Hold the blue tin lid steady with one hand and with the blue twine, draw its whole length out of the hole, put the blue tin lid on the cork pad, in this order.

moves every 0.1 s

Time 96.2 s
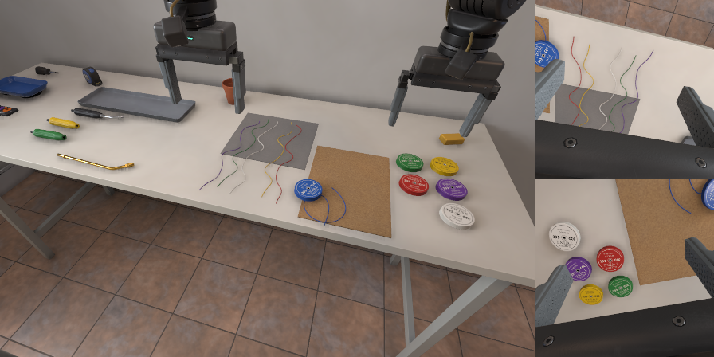C543 R570574354500600500404500529110e575508292 L472564358500600500404500529110e423495319

R500500500500500500485 L500500500500500500485
R498501500500495500500 L501502500501504498500
R496503501500488499500e497495497 L503505500502510495500e486502499
R493504502500481499500e495491495 L505508501503515490500e475507500
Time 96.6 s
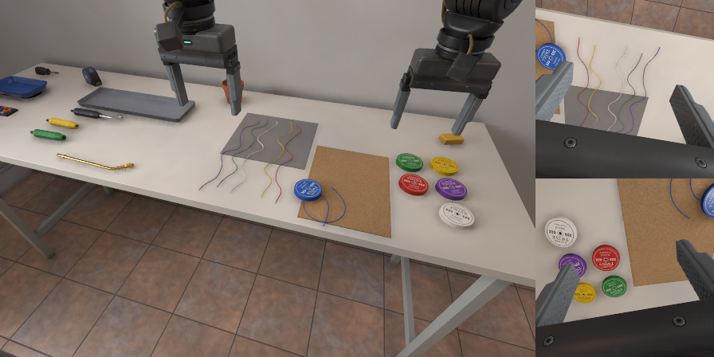C543 R569575355501600500402501518095e575507291 L472566358505600502407504537095e420496319

R490504502500476498500 L506510501503517486500e466514502
R490505503501474498500 L507512500503517483500
R490506504501473499500 L508512501502516480500
R491507504501473499500 L509511500501513478500
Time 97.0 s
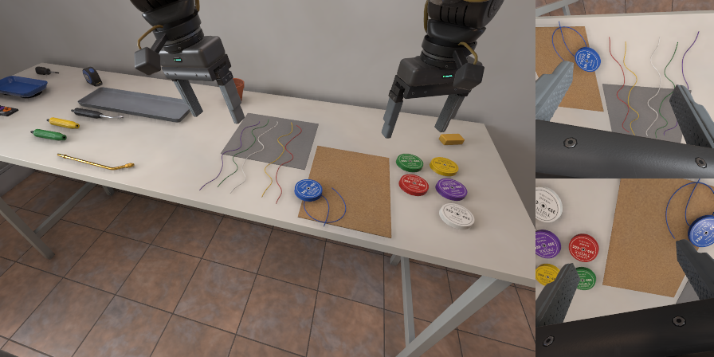C543 R565577356503600501402503481095e573505290 L476571358530596501422523558095e405504321

R491506503501473499500 L509509500500510476500
R490506503501473499500 L509509499499507475500
R489506503501474499500 L508508500498505475500
R490507503501474498500 L508508499497502474500
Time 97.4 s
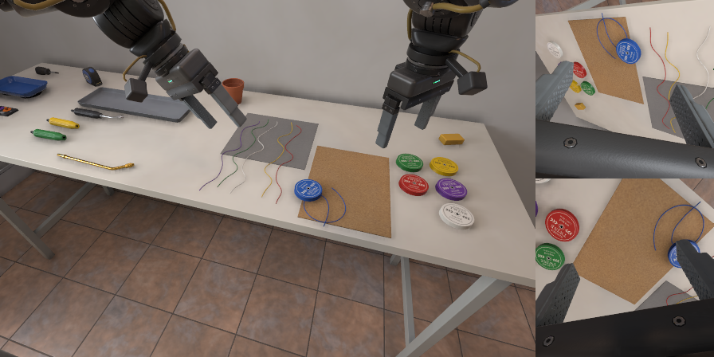C543 R561580357504600504416505445095e571505290 L480574358560580495440548564095e389520322

R491507504501474498500e499505503 L508507500495500474500e467543493
R491507504502473499500e502507505 L508506500494498475500
R490508504502473499500e502505503 L507505500493496475500
R490509503502473499500 L507505500492494475500
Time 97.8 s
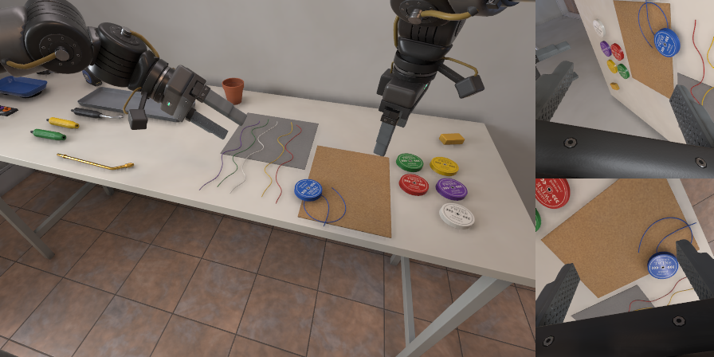C543 R557583359504600507443508418095e571506291 L482576358584554492459571557095e376537319

R489508503502473498500 L505505501491493476500
R490508503502474498500e502503502 L505505502490491477500
R490509504502474498500 L505505502489490478500
R490510504502473499500 L505505502487489479500
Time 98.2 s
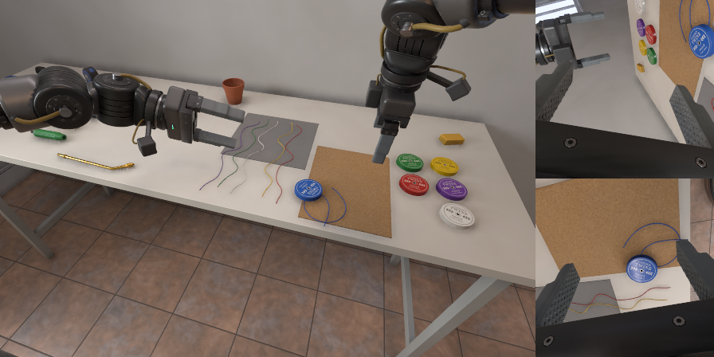C543 R552587360503599511478512403095e571507292 L485579359597525498478588542095e369552316

R490510504502473498500 L504504502487489480500
R490510503503474498500e504505502 L502505503487488481500
R489511503503474498500 L502505503486488482500
R489512504504474498500 L502506504485487483500
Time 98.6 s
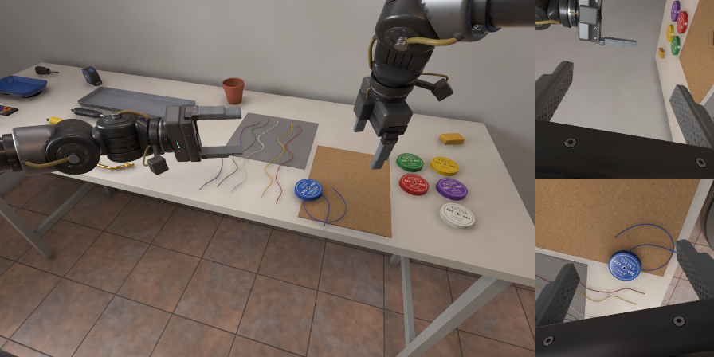C543 R548591362501599516516515403095e572509293 L486580360599500512497598521095e367563313

R489512504504474498500 L503506504485487483500
R489512504504474498500e505506503 L502506504484487484500e503519500
R489512504504473497500e505508504 L501506503483486485500
R489513505505473497500e503506503 L501506504483486486500
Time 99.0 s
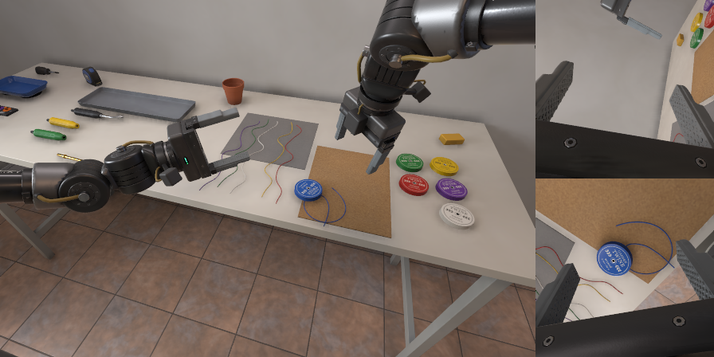C543 R543596364498598521552519417095e573511294 L486583362593485533516599500095e368571313

R489514504505474497500e502505503 L501508504483486487500
R488514504505474497500e504508504 L501508504483486487500
R488515504506474497500e504510505 L500508504482486487500
R488516504506474496500e503510504 L501509504482487488500
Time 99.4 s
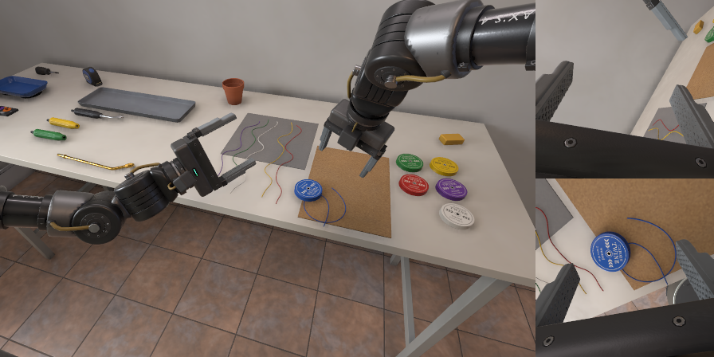C543 R539603366493596527580521443095e574514295 L486586364581480555536591480095e371580314

R488516504507475496500e504510504 L500508504482487489500
R488516504507475496500e504511505 L500508504481487489500
R488517504508475496500 L500509503481487489500
R488516505508475495500e503512505 L500510503481487490500
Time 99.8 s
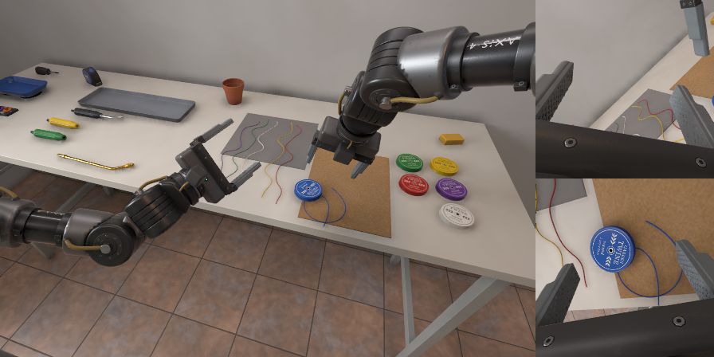C543 R534610368489594533595520478095e575518297 L486590365567486573554577466095e377588316

R488518504508475495500e503515506 L500511503480487490500
R487518505509475495500e502514505 L500510503480487490500
R488519505509475494500e501514505 L500510503480488490500
R487518505510476494500e501516506 L500511502480488491500
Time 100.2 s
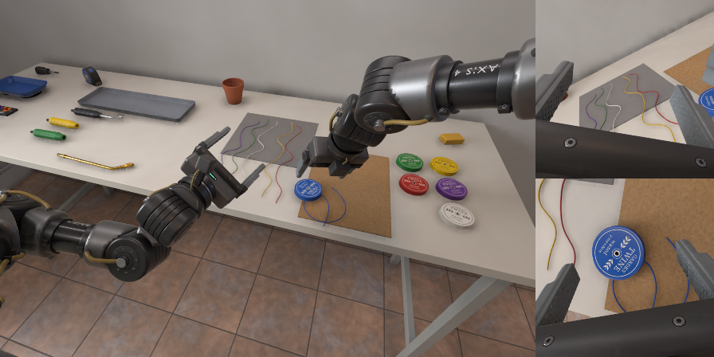C543 R528617370483590539598512515095e576524299 L486594366552500585570557457095e387597319

R487518504510477494500e501516506 L500511502480488491500e535534501
R488517503509479494500e502516505 L501511501482490491500e536542493
R491513503508484495500e503515504 L501508501486492493500e533541488
R494508502505490497500e504511503 L500505501491495496500e525530490
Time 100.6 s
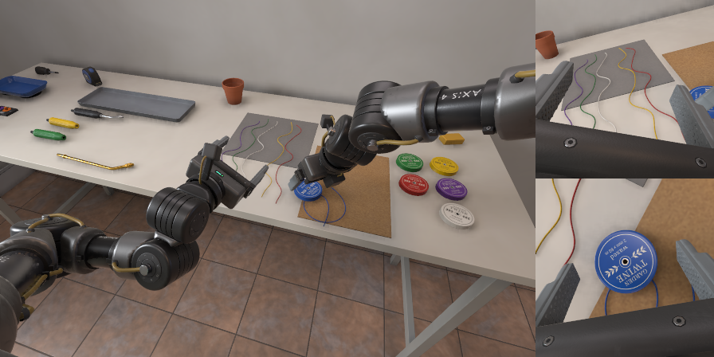C543 R524623371479587545591501541095e576531301 L486598366542516589581538455095e399612317

hold
hold
hold
R500500500500500500493
R500503500
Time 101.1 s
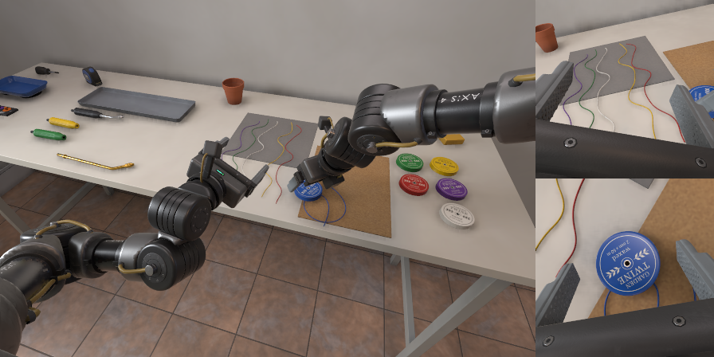C543 R524624371479587545590500543095e577532302 L486598367541517589582537455095e403615316

R500507501
R499510501
R499511501e502513503
R499510501e505514502
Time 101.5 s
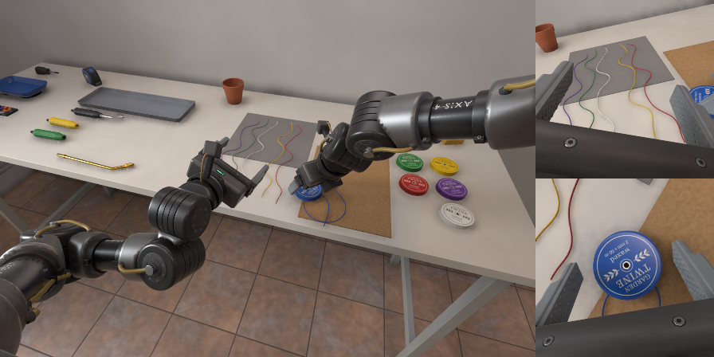C543 R523627372479587545590500543088e577535303 L486598367541517589582537455095e403615316

R500508501e504513502
hold
hold
hold
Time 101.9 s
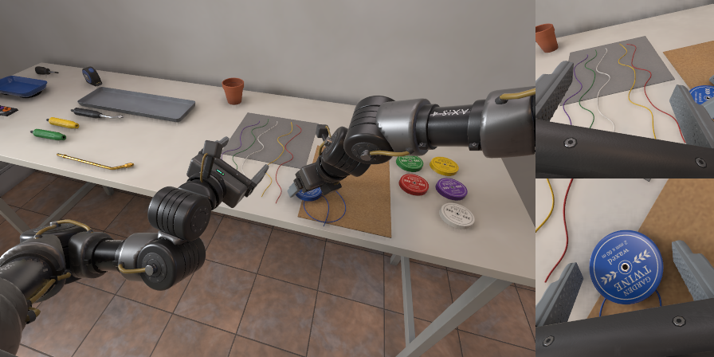C543 R523629372479587545590500543088e577538303 L486598367541517589581537455095e403615316

R499500500500500500472
R500500500
hold
hold
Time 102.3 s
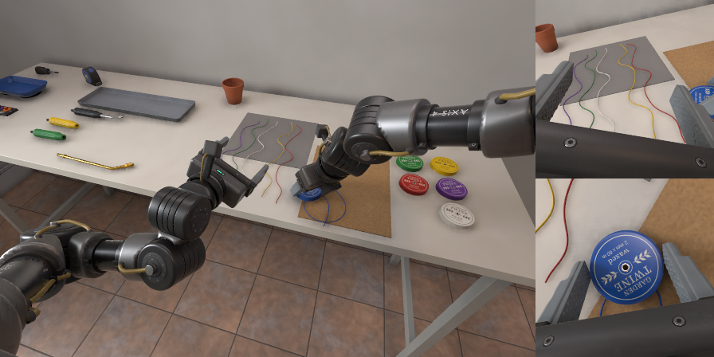C543 R523629372479587545590500543069e577538303 L486598367541517589581537455095e403615316

hold
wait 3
R499495501501499501500
R497485502501497503500
R495475504501495505500
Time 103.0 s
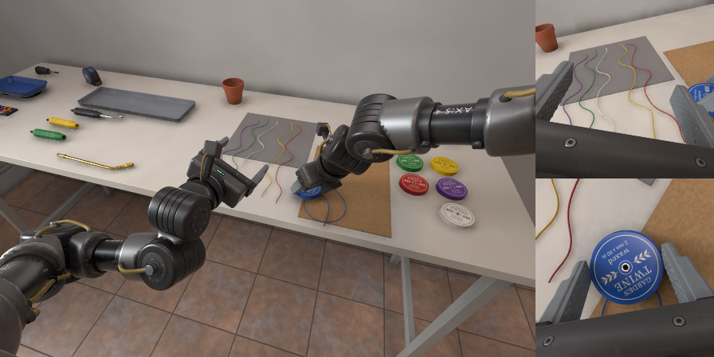C543 R523627372477586545590501544069e579537303 L486598367541517589582537455095e403615316

R492469505501493507500
R489469505502490509500
R483470504503488511500
R480475503503486513500 L504501498
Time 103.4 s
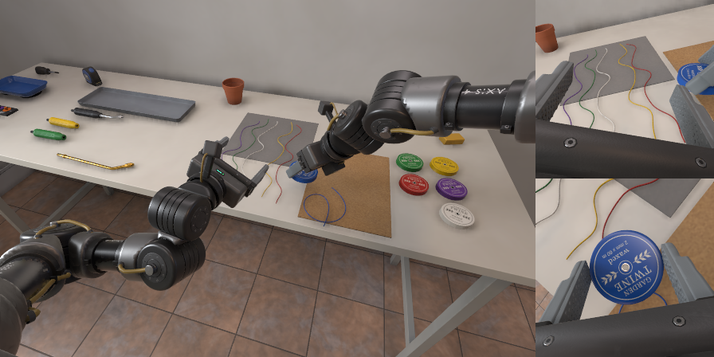C543 R518614374461581543582510556069e584534301 L486598367541517589581537455095e403615316

R477479503503486513500 L512502496e528528486
R477483502504486513500 L520504493e546544475
R476484501504486513500 L526506491e557548466
R480486501503488512500 L525506491e555541464
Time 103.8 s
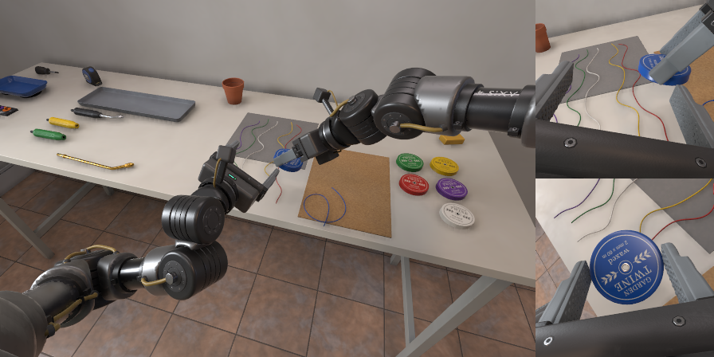C543 R508607375439570537567520572069e587538301 L493600364542518589581537455095e418629307

R484488501502490510500 L520505493e544530468
R490493500501494506500 L512503495e527517479
R494497500501497503500 Le512507490
hold
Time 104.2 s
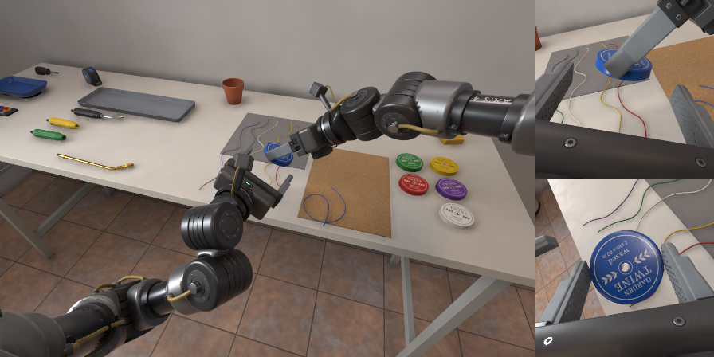C543 R504604376429563532557525578069e587542301 L499601362541518589581537455095e431638298

hold
hold
L503501506e495498503
L506502513e489495506
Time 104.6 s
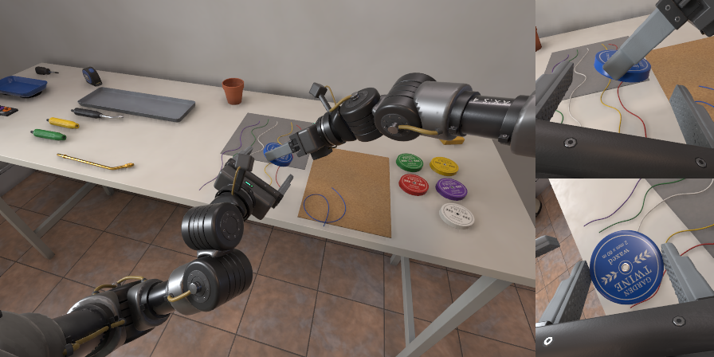C543 R503604376429563532557525578069e588542302 L499601363541517589582537455095e430638298

R501499500 L508503519
L509504521
R500500500 L510504522
L510504521
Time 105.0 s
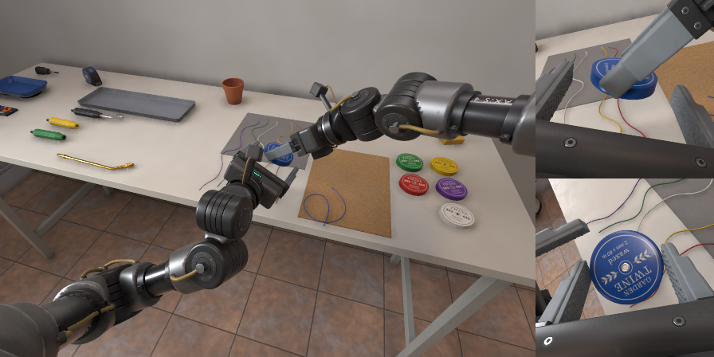C543 R504604376429563532557525578069e588542301 L503603371541517590582537456095e424632305

L508503517
L506503512e497495505
L503501506
hold
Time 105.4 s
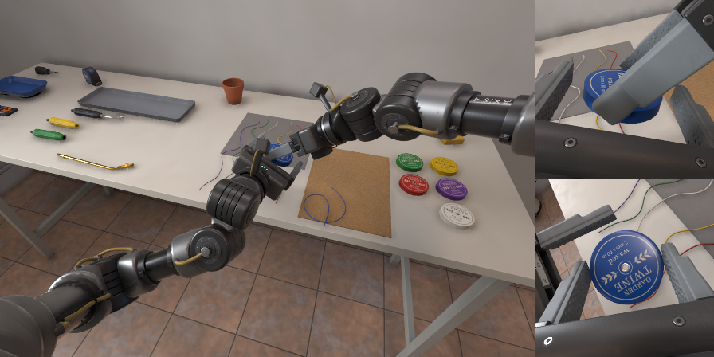C543 R504604376429563532557525578069e588542301 L506604377541517590582537455095e422629308

hold
L500500500
hold
L500500500500500500465
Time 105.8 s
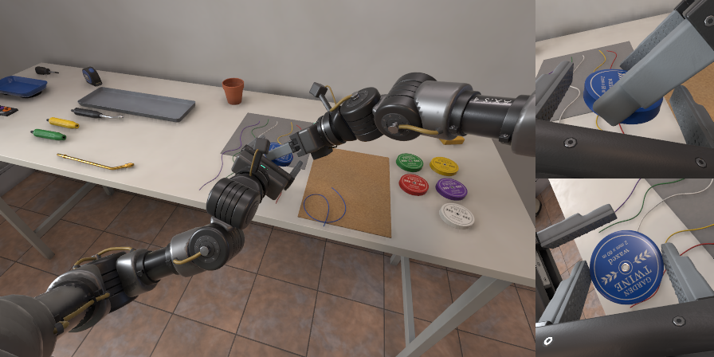C543 R504604376429563532557525578069e588542301 L506604377541517589582537455095e421629308

hold
hold
hold
hold
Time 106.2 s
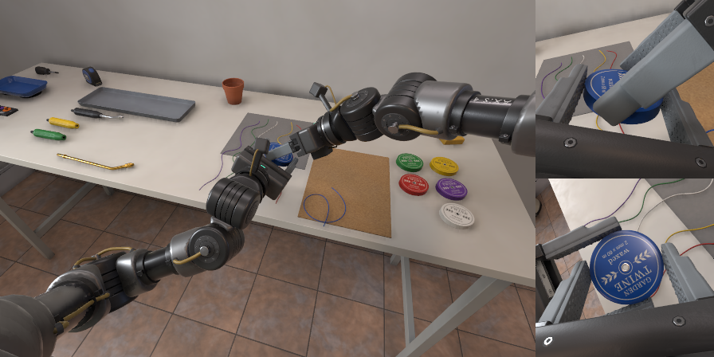C543 R504604376429563532557525578069e588542301 L506604377541517589582537455069e421629308

hold
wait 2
R500500499500500500519
hold
hold
